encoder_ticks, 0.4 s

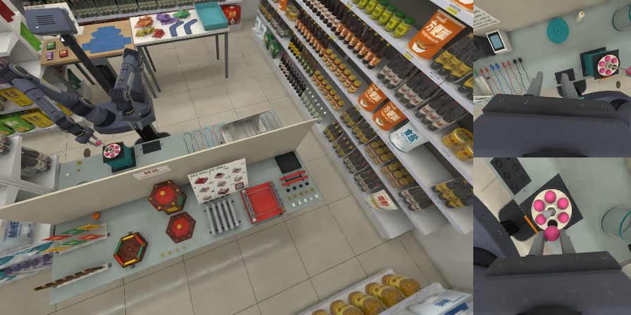R joints -15 6 -6 130 -15 41 -41, 334 -161 274, 10 18 -98, 87 -49 0, 30. L joints -15 11 1 83 -19 80 -3, 464 195 483, 19 -7 -98, -34 -94 0, 37. Torso joints 582. Base. Camera 1259 524 1399, -40 18 -90, 34 94 5
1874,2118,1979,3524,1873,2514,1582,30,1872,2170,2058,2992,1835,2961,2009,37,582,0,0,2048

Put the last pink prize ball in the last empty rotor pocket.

1901,2209,1959,3565,1845,2374,1583,0,1872,2169,2058,2993,1835,2961,2009,37,582,0,0,2048
